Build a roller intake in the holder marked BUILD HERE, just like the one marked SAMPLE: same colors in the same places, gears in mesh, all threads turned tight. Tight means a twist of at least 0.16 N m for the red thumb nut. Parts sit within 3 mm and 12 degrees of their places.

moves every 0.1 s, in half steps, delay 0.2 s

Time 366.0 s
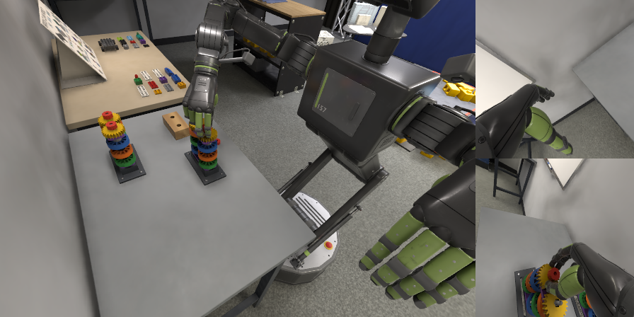C546 R486598371500600500485500401028t515525624i524568625m506568625r490540566l479539560e491550471 L556564278499600500584501554096t515512623i521394624m504394625r487393622l472396602e638558276

hold
R502500501500502500500t500505500i500496500m500496500
R502500501500506500500
R503498502500510500500t500505500i500496500m500496500
R501498503500516500500t500505500i500496500m500496500
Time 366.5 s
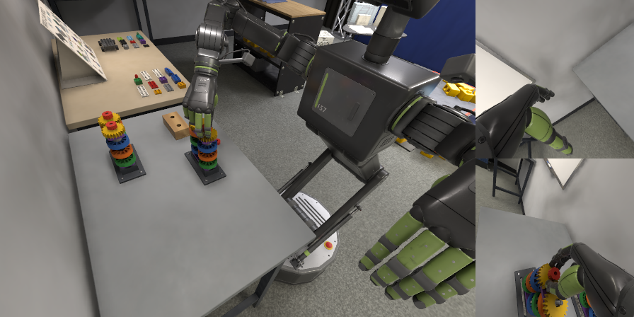C546 R486598371500600500484500401024t515527624i524567625m506567625r490540566l479539560e491550471 L555564278499600500584501554096t515512623i521394624m504394625r487393622l472396602e638558276

R501498503500540500500t500499500i500496500m500495500
R502498501500568500500t500499500i500496500m501500500
R502498501500584500500i500495500m500501500
R502498501500590500500i500495500
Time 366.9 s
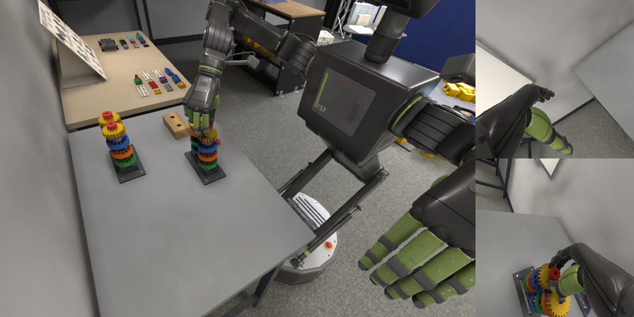C546 R486598371501600500461501408019t514528625i524562625m506564626r490540566l479539560e492547471 L555564278499600500584501554096t515512623i521394624m504394625r487393622l472396602e638558276

R502498501500596500500t501506499i499500500m500495499l500500499e503448427
R499498502500602500500t501511498i499498499m500493498r500500498l500500498
R499498502500606500500t502515496i499496498m500491497r500500497l500500497
R499496502500608500500e517460393
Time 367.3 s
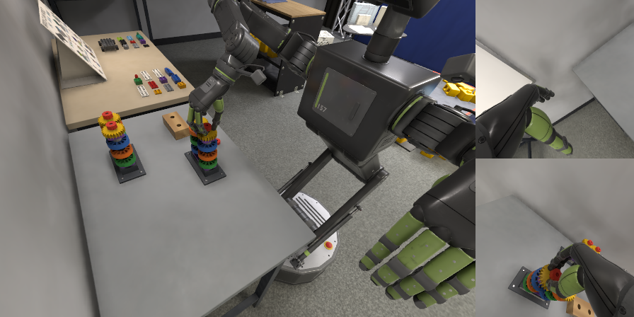C546 R486598371501600500411501454017t515529625i524559625m506564626r490540566l479539559e493538460 L556564278499600500584501554096t515512623i521394624m504394625r487393622l472396602e638558276

R501496503500608500500t501513496i499494498m499491497r500500497l501501497
R501496503500608500500r500500497
R501496503501606498500l501501498e524488411
R501496503501606498500i499495498r500500497l500500498e529484422
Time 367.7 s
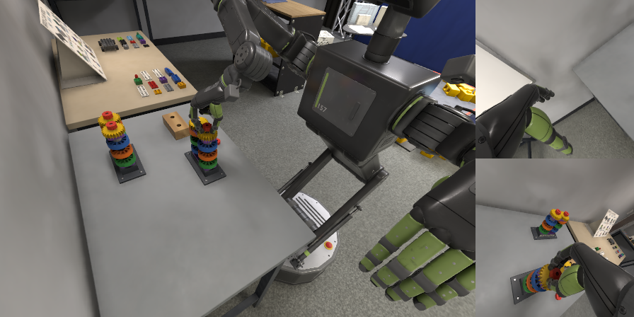C546 R486598371500600500406500534014t515531624i524558625m506564626r490540562l479540556e496530438 L556564278499600500584501554096t515512623i521394624m504394625r487393622l472396602e638558276

R502494504500606500500
R502494504500606500500r500501497l500500498
R500496504500606500500e502524459
R500498504502606501500
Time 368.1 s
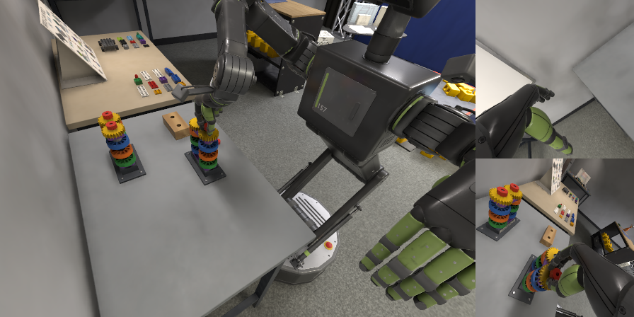C546 R486598371501600500460500591014t515531624i524558625m506564626r491540559l479540554e500528422 L556564278499600500584501554096t515512623i521394624m504394625r487393622l472396602e638558276

R501496503500578500500m500491496r499501498l500501498
R501496503500534500500
hold
hold
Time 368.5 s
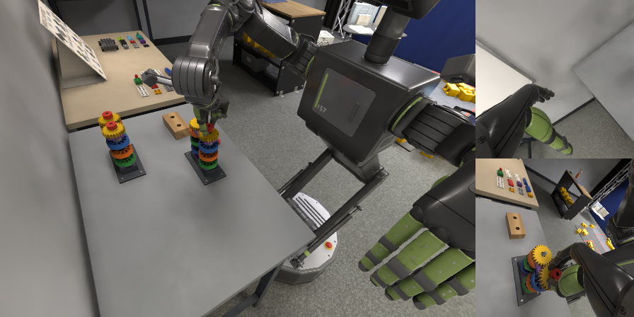C546 R486597371501600500524499597014t515531624i524558625m506564626r490541557l479541552e500533416 L555564278499600500584501554096t515512623i521394624m504394625r487393622l472396602e638558276

Rt501512497i499496499r500501500l500501500
R501498503500496500500t500506499i500498500m500496499
R501498503500486500500t500499500i500501500m500501500r500499500l500499500
R501498503498458499500t500498500i500502500m500503500r500499500l500499500
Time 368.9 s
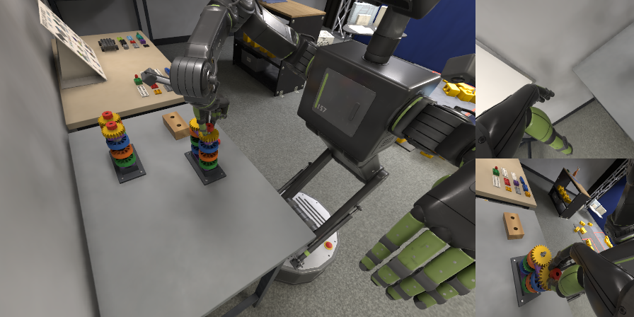C546 R486597371500600501524499597014t515531624i524558625m506563626r490542556l478542551e499534416 L556564278499600500584501554096t515512623i521394624m504394625r487393622l472396602e638558276

R501498503498428499500t500496500i500504500m500504500
R502496504500408500500t500495500i500508500m500505500r500499502l501500501e508472521
R503496502499398502500m500503500r500499505l501499503
R502498501499394502500m500501499l501498504
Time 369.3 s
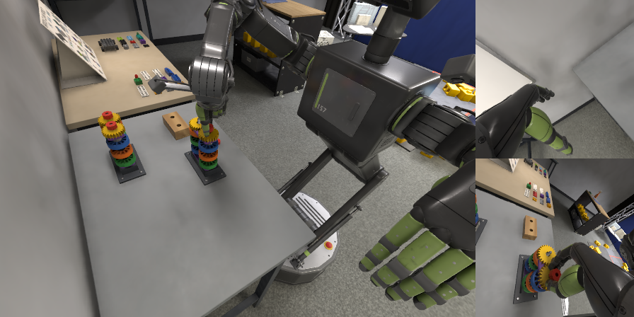C546 R486598371501600500484500599021t515528625i524561625m507567626r490541556l478541551e500532417 L556564278499600500584501554096t515512623i521394624m504394625r487393622l472396602e638558276

R501500503500392500500i500502500l500499505
R501498503500392500500t500501500r500501504e491488572
R501496503500394500500i500501500r500501504l500500504
R501496503500394500500t500501500
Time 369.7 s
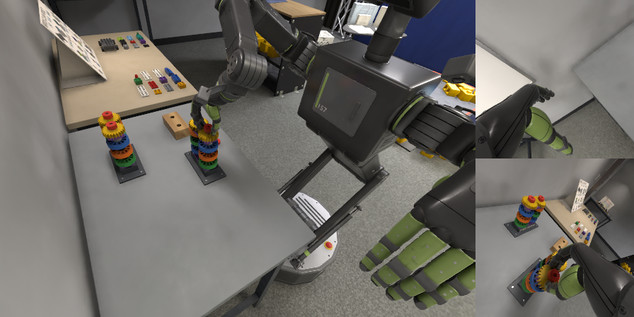C546 R486597371500600501417500556028t515525625i524568625m506569625r490540561l478539556e499527428 L556564278499600500584501554096t515512623i521394624m504394625r487393622l472396602e638558276

R502498504498392499500r500500502e484524603
R502498504498392499500
R501498503500394500500r500499501
R501498503500402500500
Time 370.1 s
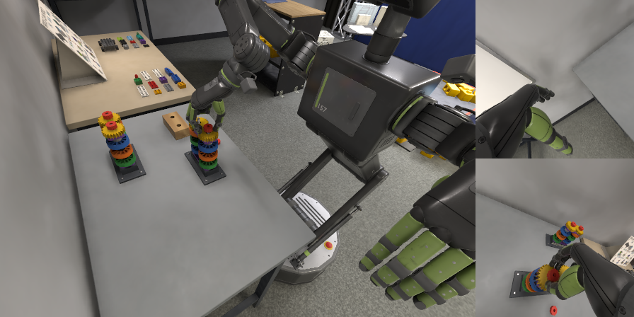C546 R486597371501600501403501478028t515525625i524568625m507569625r490541565l478539559e496529448 L556564278499600500584501554096t515512623i521394624m504394625r487393622l472396602e638558276

R500500504498408499500e495548572
R500498504498412499500
R499498502498416499500
R499498502498424499500e485556517
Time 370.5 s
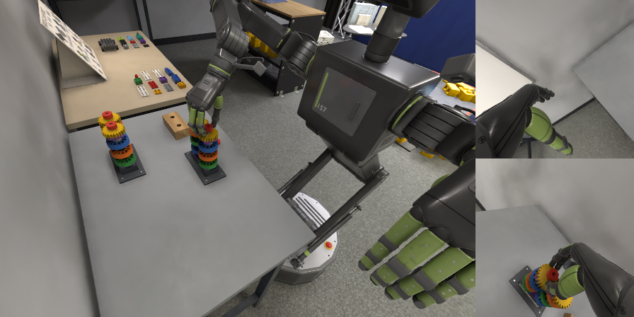C546 R486597371500600501443501418028t515525625i524568625m507569625r490540566l478539559e494540467 L555564278499600500584501554096t515512623i521394624m504394625r487393622l472396602e638558276

R498498503498452499500
hold
hold
hold
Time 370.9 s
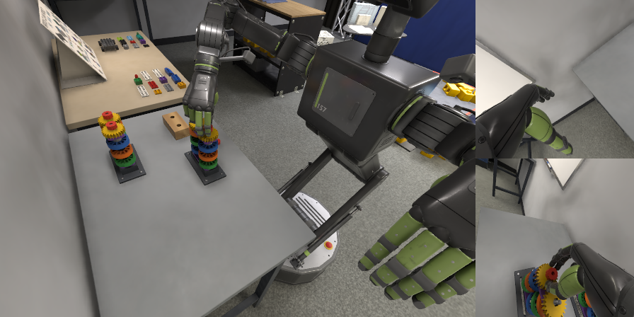C546 R486597371500600500485500401028t515525625i524568625m507569625r490540566l478539559e491549472 L555564278499600500584501554096t515512623i521394624m504394625r487393622l472396602e638558276

hold
R502500501500502500500t500506500i500496500m500495500
R502500501500506500500
R502498501500510500500i500496500
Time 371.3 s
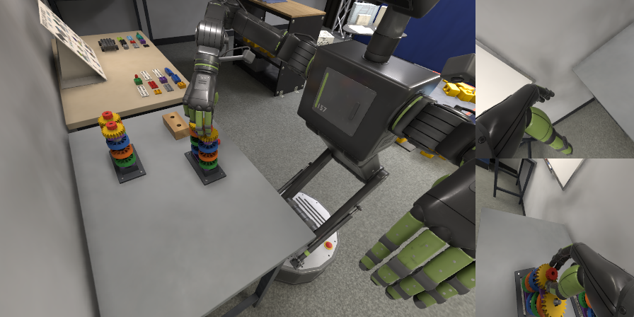C546 R486597371500600500485500401028t515525625i524568625m507569625r490540566l478539559e491550472 L556564278499600500584501554096t515512623i521394624m504394625r487393622l472396602e638558276

R501498503500516500500t500500499i500496500m500495500
R501498503500540500500t500502499i500501500m500499500
R502498501500568500500t501507498i499499499m500498499r500500499
R503498499500584500500t502513497i499497499m500497498r500500497l501500498
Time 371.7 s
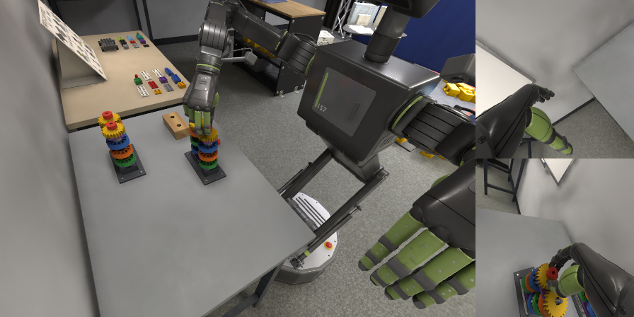C546 R486597371500600500473500404020t515528625i524564625m507563626r490540566l478539559e492549472 L555564278499600500584501554096t515512623i521394624m504394625r487393622l472396602e638558276

R503498499500590500500t502514497i499494499m499495498
R500498500500596500500r500500497l501501497e506446426
R500498500500602500500i499493498r500500497
R500498500502606501500t503511497l501500498
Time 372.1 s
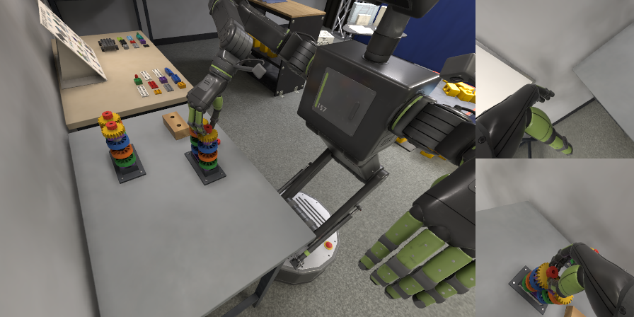C546 R486597371501600500421501438016t514532624i524565625m506563625r490540563l479539557e492541465 L556564278499600500584501554096t515512623i521394624m504394625r487393622l472396602e638558276

R500498500502608501500r500500497l500500498e516460390
R499498502502608501500l500500498
R501498503501608498500
R501500503501608498500t504511497i499493498r500501497l500501498e522488410
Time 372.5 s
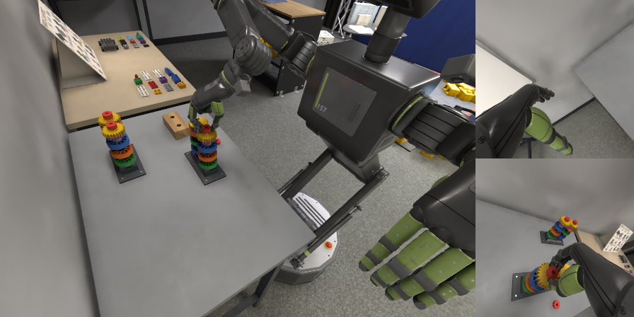C546 R486597371500600500401500513016t514532624i524565625m506562625r490540560l479540555e495531444 L556564278499600500584501554096t515512623i521394624m504394625r487393622l472396602e638558276

R500500504501608498500e530484417
R501498503501608498500
R501498503500608500500r500501499l500501498
R500500504500606500500
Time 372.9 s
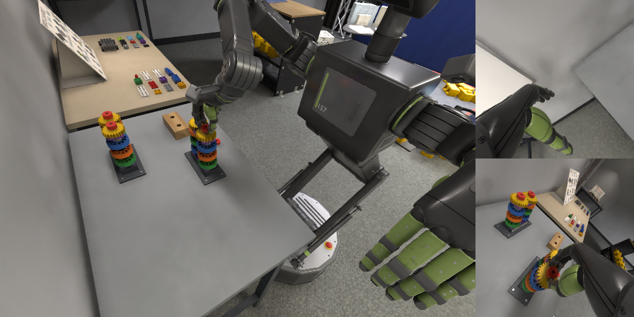C546 R486597371500600500442500581016t514532624i524565625m506562625r490541557l479541552e500528425 L556564278499600500584501554096t515512623i521394624m504394625r487393622l472396602e638558276

R500500504501606498500e497524470
R500500504501578498500r499501499
R501498503500534500500
hold
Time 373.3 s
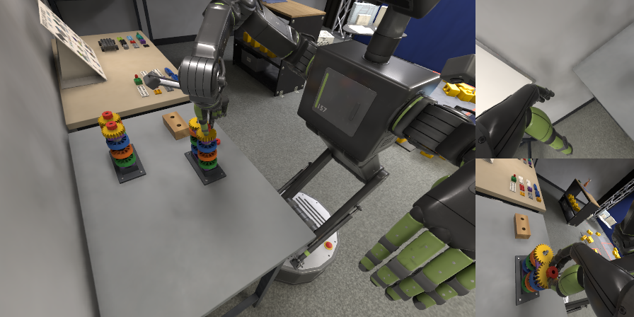C546 R486597371501600500517499599016t514532624i524565625m506562625r490541557l478542551e500532416 L555564278499600500584501554096t515512623i521394624m504394625r487393622l472396602e638558276

Rt503509497i499494498m500497499r500501500
Rt503507498m501498499
hold
Ri499495499
R500498504
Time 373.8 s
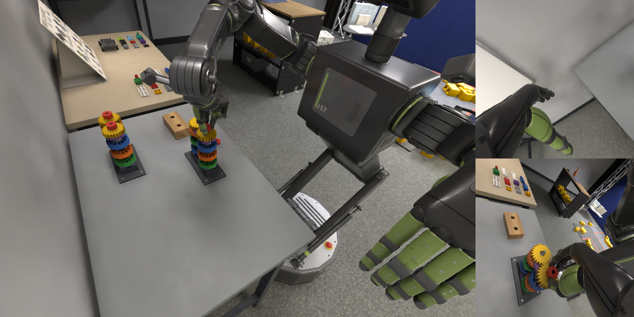C546 R486597371501600500524499597016t514532624i524565625m506562625r490543556l478542551e499533416 L556564278499600500584501554096t515512623i521394624m504394625r487393622l472396602e638558276

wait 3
R501498503500496500500t501504499i499497499m500499499
R501498503500488500500t500499500i500501500m500501500
R501498503500458500500t500497500i500503500m500502500
R501498503500428500500t500496500i500504500m500504500
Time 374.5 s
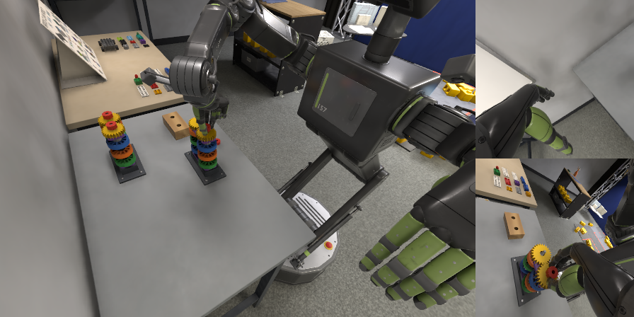C546 R486597371501600500523499597017t514532624i524565625m507562625r490543556l478542551e499533416 L556564278499600500584501554096t515512623i521394624m504394625r487393622l472396602e638558276

R501498503499408502500m500504500
R502498501497398501500i500501500e504474535
R503498502500394500500t500498500r500499502l500499501
R502498504500392500500m500501500r500499504l501497503
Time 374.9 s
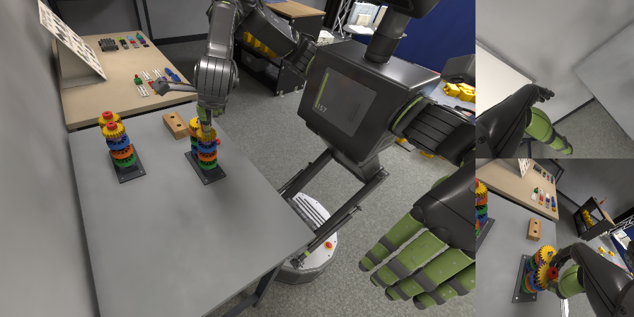C546 R485597371500600501475500597024t514528624i524569625m507566625r490543556l478542551e500530419 L556564278499600500584501554096t515512623i521394624m504394625r487393622l472396602e638558276

R501498503500392500500t501498500l501498505
R501498503500394500500r500497504e488496582
R502496504500394500500r500497504l500500502
R502498504500394500500r500498503l500500502
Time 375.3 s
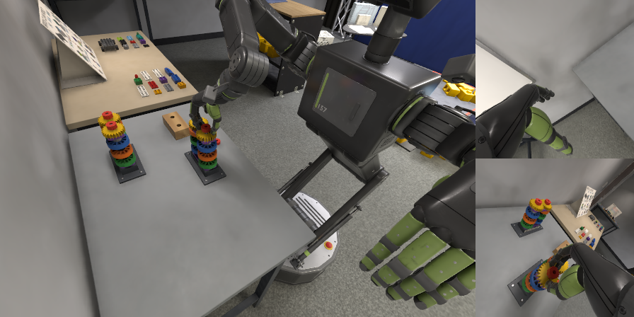C546 R486597371501600501412500547027t514526624i524569625m507568625r490542559l479539554e498527432 L556564278499600500584501554096t515512623i521394624m504394625r487393622l472396602e638558276

R501498503498394499500r500500502e485538605
R501498503498394499500l500500502
R500498504498400499500r500501502l500500502
R500500504498408499500
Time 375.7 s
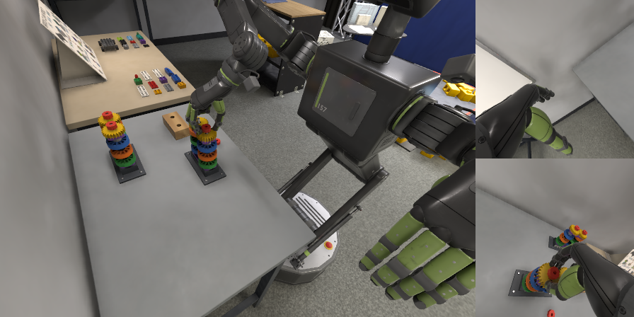C546 R486597371501600501405501469028t515525624i524569625m507568625r490539563l479539557e495532453 L556564278499600500584501554096t515512623i521394624m504394625r487393622l472396602e638558276

R501498503498414499500l500500502e496544552
R501498503500416500500r500500501
R499498502498422499500l501500501e487550520
R498498503498452499500
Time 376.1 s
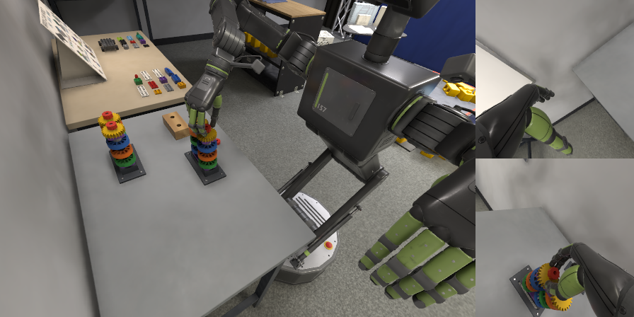C546 R486597371500600501450501414028t515525624i524569625m507568625r490540565l478539559e493542469 L555564278499600500584501554096t515512623i521394624m504394625r487393622l472396602e638558276

hold
hold
R502498501500500500500
hold
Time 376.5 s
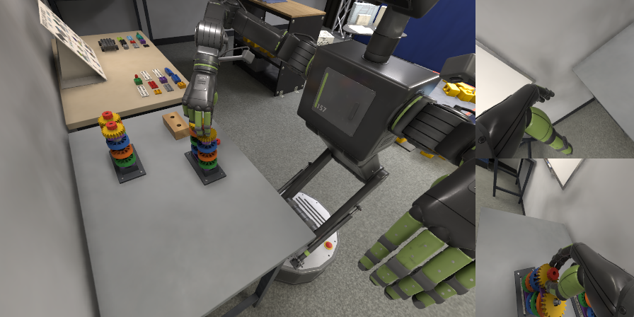C546 R486597371500600500484500401028t515525624i524569625m507568625r490540566l479539560e492549472 L555564278499600500584501554096t515512623i521394624m504394625r487393622l472396602e638558276

R502500501
Rt500504500i500496500m500496500
R501498503500504500500
R501498503500506500500t500504500i500495500
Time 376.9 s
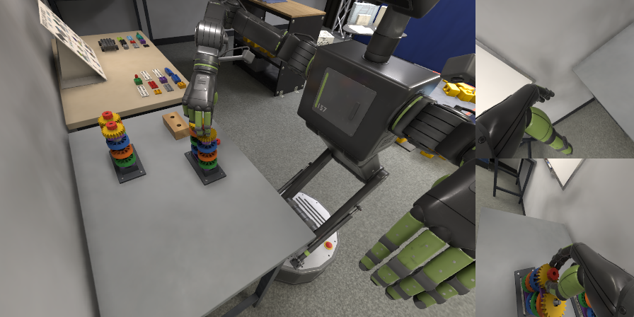C546 R486597371500600500485500401028t515525624i524569625m507568625r490540566l479539560e492549471 L556564278499600500584501554096t515512623i521394624m504394625r487393622l472396602e638558276

R503498502500508500500t500504500i500495500m500496500
R503498502500516500500t500499500i500495500m500501500
R501498503500540500500t500501500i500499500m499500500
R501500503500568500500t501506498i499499499m499498499r500501499l500500499
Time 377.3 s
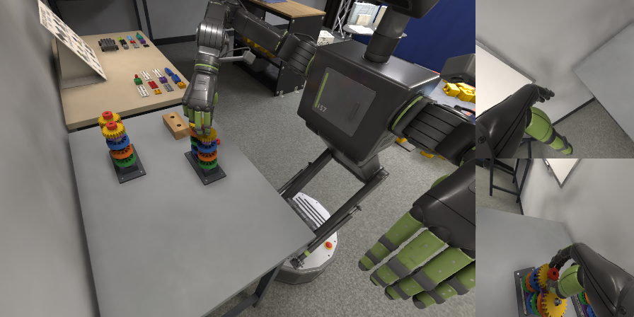C546 R486597371501600500481501402020t515528624i524564625m507565625r490540566l479539560e492549471 L555564278499600500584501554096t515512623i521394624m504394625r487393622l472396602e638558276

R502500501500584500500t501511498i499497499m500496499r500500497l500500497
R503498499500590500500t501513497i499495498m500494498
R502498501500596500500t501510497i499495498r500500497
R500498500500602500500t501510497i499494498m500492497r500500497l501501498
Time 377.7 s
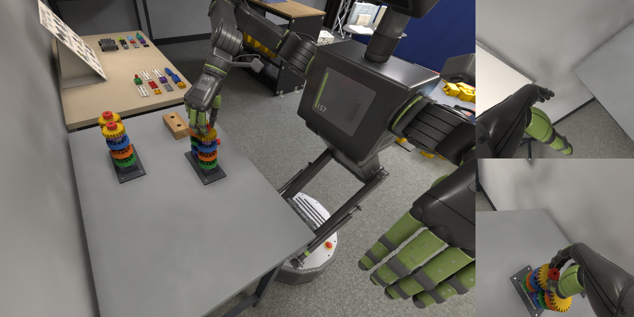C546 R486597371501600501440501420018t515530624i524562625m506565625r490540565l479539559e493543468 L556564278499600500584501554096t515512623i521394624m504394625r487393622l472396602e638558276

R500498500500606500500l501501498e512450397
R501498503500608500500r500500497l501501498
R501498503502608501500r500500497l500500498
R501498503503608499500
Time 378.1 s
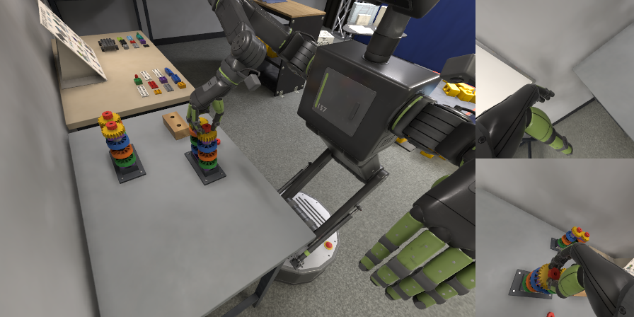C546 R486597371501600500401501483016t515531624i523561625m507564625r490540561l479540556e494533450 L555564278499600500584501554096t515512623i521394624m504394625r487393622l472396602e638558276

R501498503501608498500t501511497r500501497l500500498e524486411
R501498503500606500500e530484420
R501498503500606500500
R501498503500606500500t502511497r499501499l500501499
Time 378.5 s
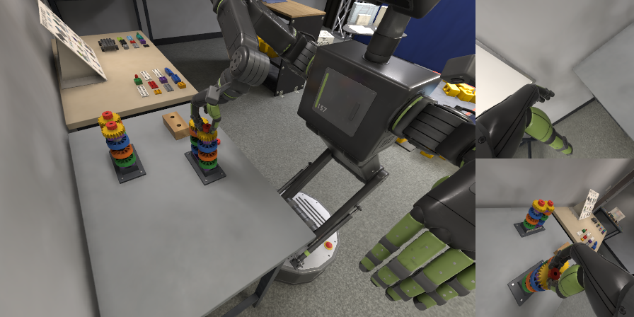C546 R486597371501600500421500561016t515531624i523561625m507564625r491540558l479540553e498529429 L556564278499600500584501554096t515512623i521394624m504394625r487393622l472396602e638558276

R501498503500606500500e500522458
R501498503500604500500
R501498503500576500500i499496499r500502499l500501499
R501498503500534500500
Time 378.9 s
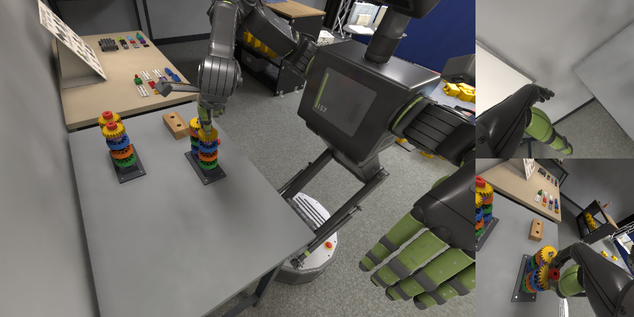C546 R486597371501600500489500599016t515531624i524561625m507564625r490541557l478541552e500531417 L555564278499600500584501554096t515512623i521394624m504394625r487393622l472396602e638558276

Rt501509498m499493498
Rt501507498i500497499m499494498
hold
R501498503500498500500t501503499i500499500m500498499
